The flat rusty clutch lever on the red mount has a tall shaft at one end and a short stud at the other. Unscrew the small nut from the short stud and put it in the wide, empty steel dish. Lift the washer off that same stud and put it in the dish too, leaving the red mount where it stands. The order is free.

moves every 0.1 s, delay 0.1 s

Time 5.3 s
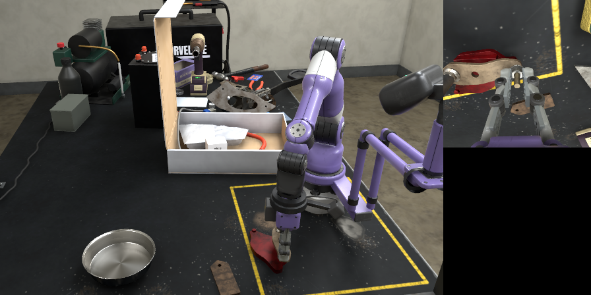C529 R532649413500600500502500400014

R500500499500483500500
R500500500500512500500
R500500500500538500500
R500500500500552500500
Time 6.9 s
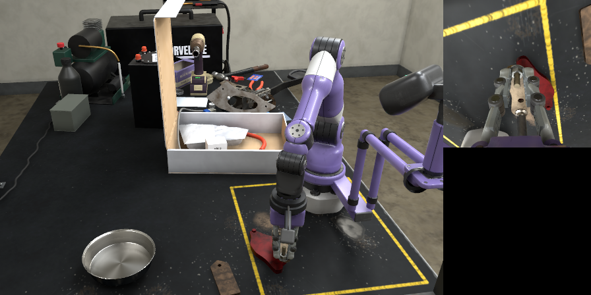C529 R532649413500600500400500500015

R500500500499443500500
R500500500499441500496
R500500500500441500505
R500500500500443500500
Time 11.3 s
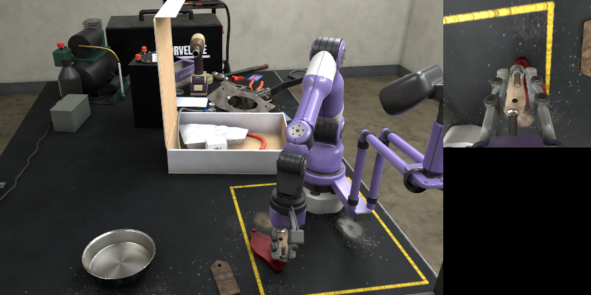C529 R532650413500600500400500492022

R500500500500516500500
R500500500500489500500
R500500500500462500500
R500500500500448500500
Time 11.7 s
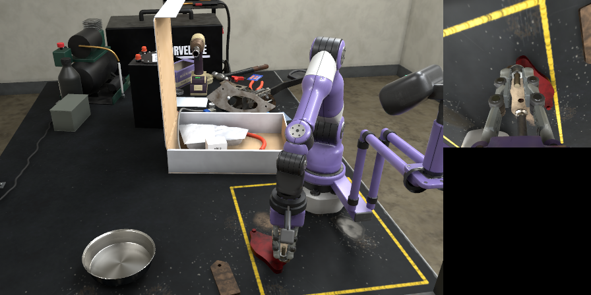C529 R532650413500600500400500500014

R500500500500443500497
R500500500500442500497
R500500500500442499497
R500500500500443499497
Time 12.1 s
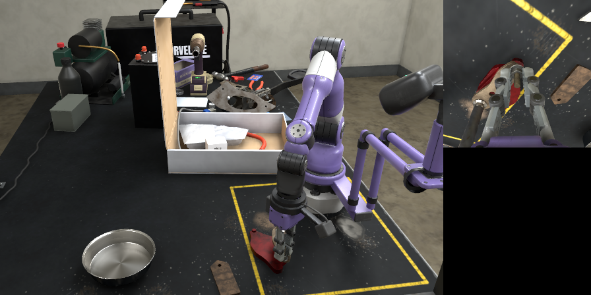C529 R532649413500600500435500424014

R500500500500445500500
R500500500500454500500
R500500500500464500508
R500500500500473500500
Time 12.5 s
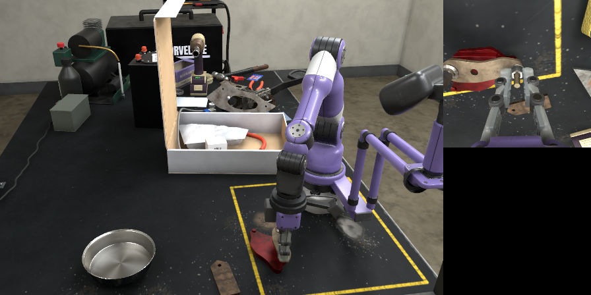C529 R532649413500600500498500400014

R500500500500480500500
R500500500500489500500
hold
hold
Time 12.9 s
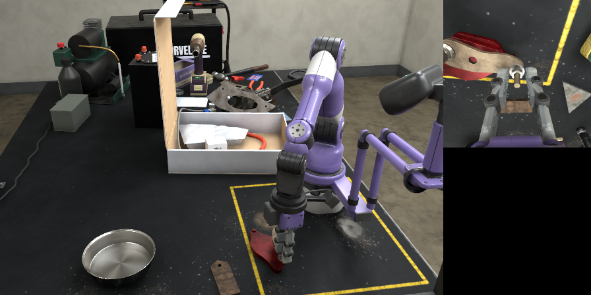C529 R532649413500600500530500404022

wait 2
R500500500500522500500
R500500500500544500500
R500500500500553500500
R500500500500556500500
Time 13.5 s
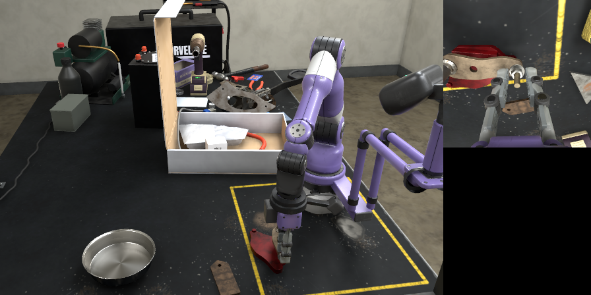C529 R532649413500600500497500400022

R500500500500558500500
R500500500500559500500
R500500500500558500500
R500500500500555500500
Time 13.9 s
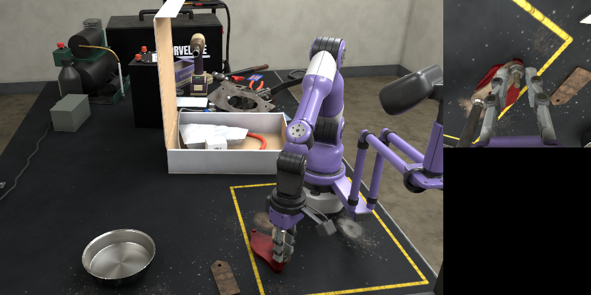C529 R532649413500600500421500439022

R500500500500546500500
R500500500500536500489
R500500500500526500500
R500500500500515500500
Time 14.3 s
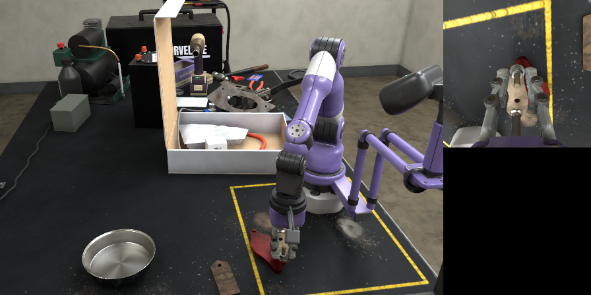C529 R532649413500600500400500505022

R500500500500489500500
R500500500500463500500
R500500500500449500500
R500500500499443500500
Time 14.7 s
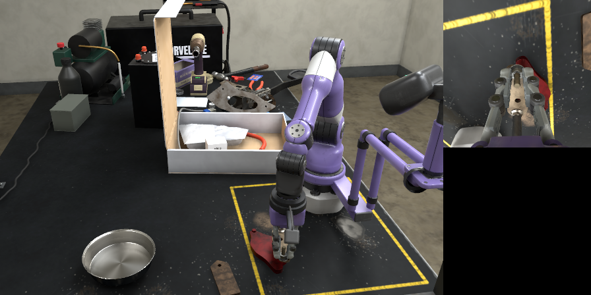C529 R532649413500600500400500500014

R500500500499441500497
R500500500500442500497
R500500500500443500497
R500500500500445500497
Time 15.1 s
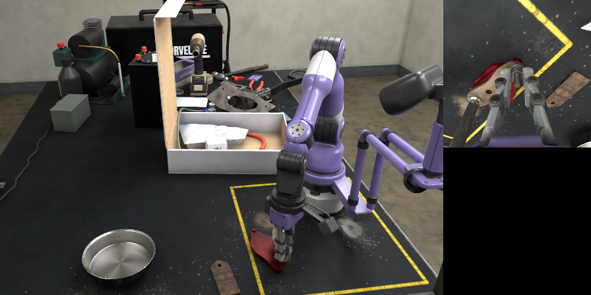C529 R532649413500600500444500417014

R500500500500454500497
R500500500500464500508
R500500500500473500500
R500500500500484500500
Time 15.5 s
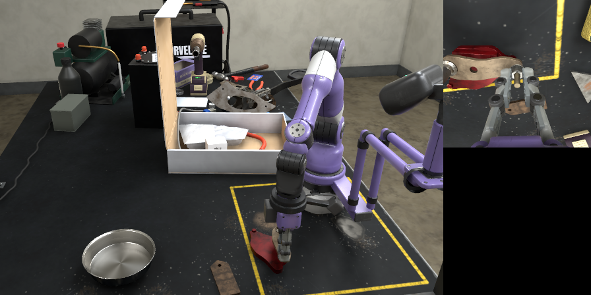C529 R532649413500600500511500401014

R500500500500511500500
R500500500501538500500
R500500500501551500500
R500500500500556500500
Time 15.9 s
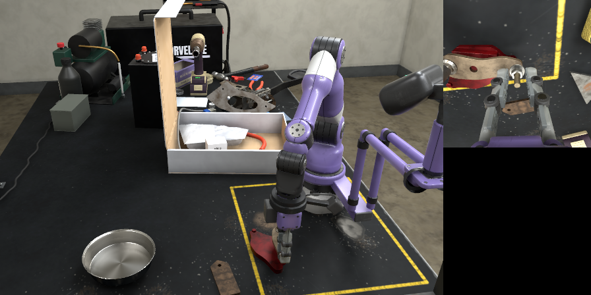C529 R532649413500600500506500400022

R500500500499559500500
R500500500500559500500
R500500500500557500500
R500500500500555500500
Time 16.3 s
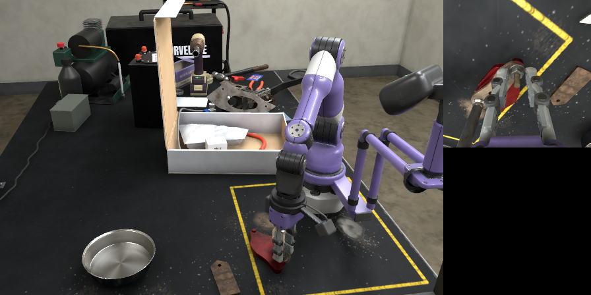C529 R532649413500600500421500438022

R500500500500546500500
R500500500500536500489
R500500500500527500500
R500500500500516500500
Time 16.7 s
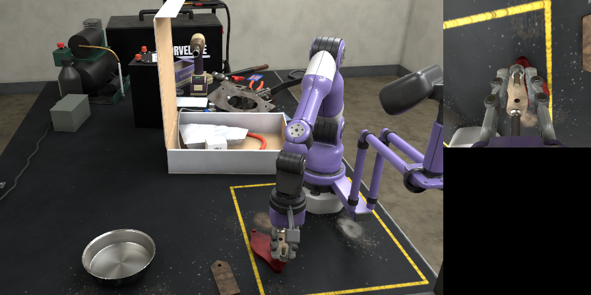C529 R532649413500600500400500504022

R500500500500489500500
R500500500500462500500
R500500500500448500500
R500500500500443500500
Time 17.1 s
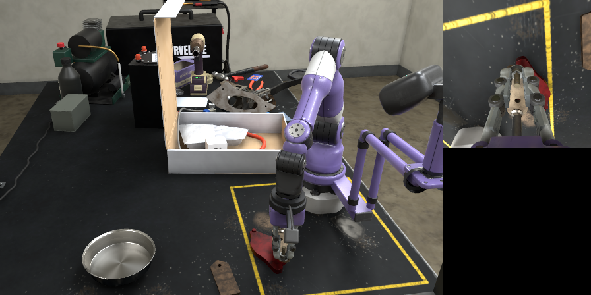C529 R532649413500600500400500490014

R500500500500442500497
R500500500500442500497
R500500500500442500497
R501500500500445500497
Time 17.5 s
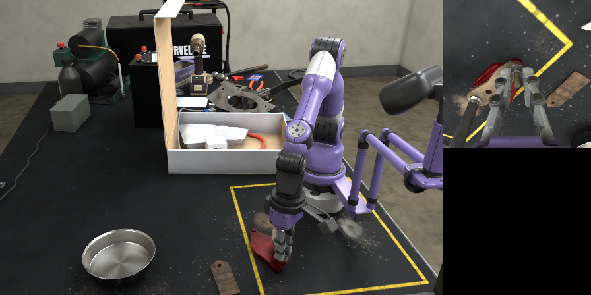C529 R532649413500600500444500417014

R501500500500454500497
R500500500500465500508
R500500500500473500500
R500500500500484500500
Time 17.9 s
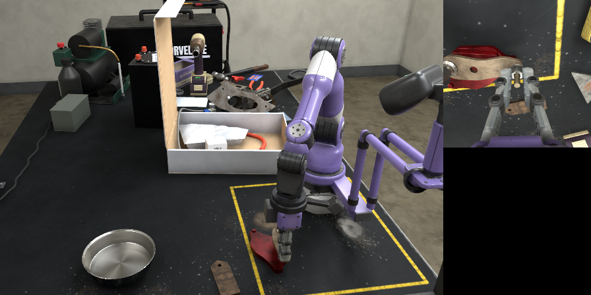C529 R532649413500600500511500401014

R500500500500511500500
R500500500500538500500
R500500500500552500500
R500500500500557500500
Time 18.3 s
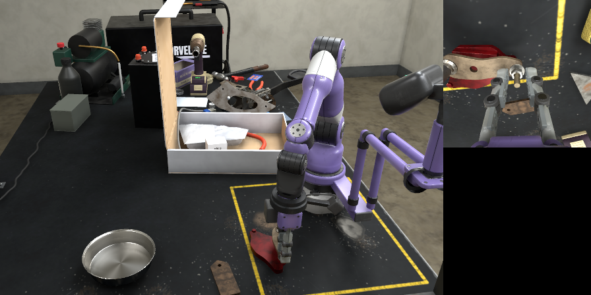C529 R532649413500600500497500400022

R500500500500558500500
R500500500500558500500
R500500500500557500500
R500500500500555500500
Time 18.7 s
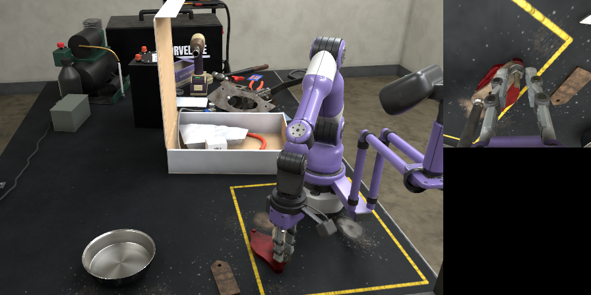C529 R532649413500600500421500438022

R500500500500546500500
R500500500500536500489
R500500500500527500500
R500500500500516500500
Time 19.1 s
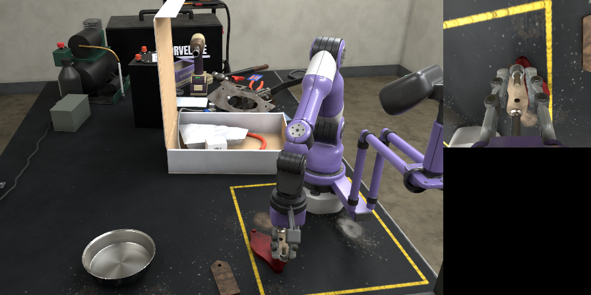C529 R533649413500600500400500504022

R500500500500489500500
R500500500500463500500
R500500500500449500500
R500500500500443500497
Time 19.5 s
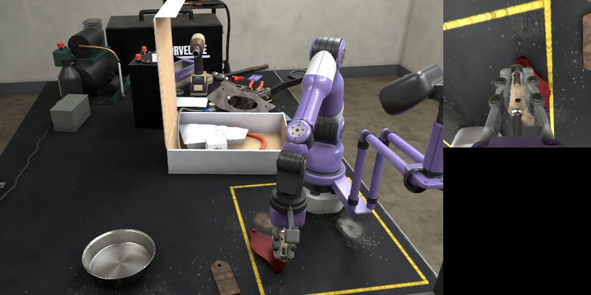C529 R532649413500600500400500491014

R500500500500442500497
R500500500500441500497
R500500500500442500497
R500500500500445500497
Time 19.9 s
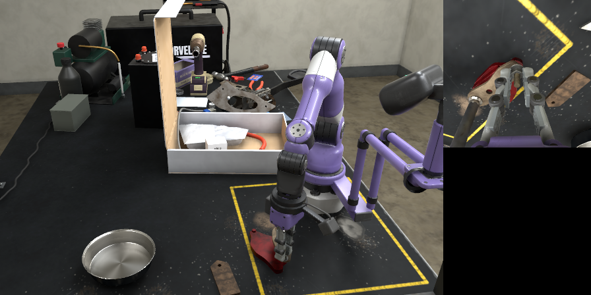C529 R532649413500600500444500417014

R500500500500454499497
R500500500500464499508
R500500500500473500500
R500500500500481500500
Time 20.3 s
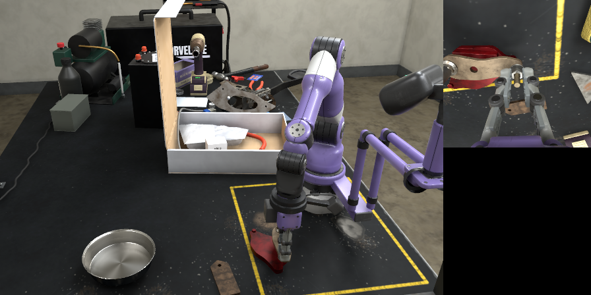C529 R532649413500600500505500400014

R500500500500490500500
hold
hold
hold
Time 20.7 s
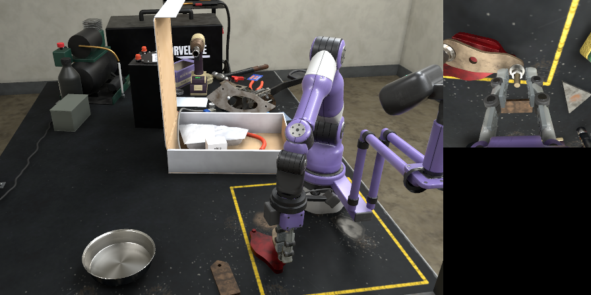C529 R532649413500600500529500404022

hold
hold
R500500500500521500500
R500500500500543500500
R500500500500553500500
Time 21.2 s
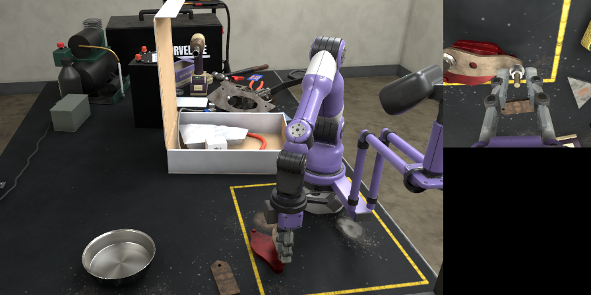C529 R532649413500600500507500400022

R500500500500557500500
R500500500500558500500
R500500500500558500500
R500500500500557500500
